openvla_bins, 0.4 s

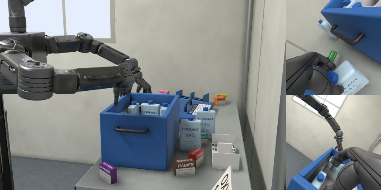R -99 14 1239, -18 78 60, 13 -59 80, 54, tips 12 6 105, 20 72 105, 5 73 105, -8 34 56, -18 33 50. L 1 23 1730, -11 96 27, -93 -19 31, 29, tips 13 -18 104, 20 -59 105, 5 -59 105, -8 -34 49, -18 -33 44. Base. Camera 580, 0 -97 -23

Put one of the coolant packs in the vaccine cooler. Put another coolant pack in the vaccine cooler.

128 128 128 128 128 128 171 128 128 128 128 128 128 128 128 128 128 128 128 128 128 128 127 52 109 128 123 127 43 128 128 128 128 128 128 128 128 128 128 128 128 128 128 128 128 128 128
